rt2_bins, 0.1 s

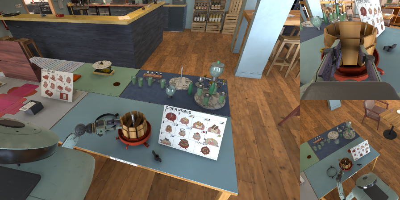R 653 -39 154, 49 -85 -18, -87 -50 0, 41. Base. Camera -30 -437 952, 76 19 -62, 21 -98 -4

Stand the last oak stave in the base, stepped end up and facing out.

0 128 128 126 128 128 128 187 128 128 128
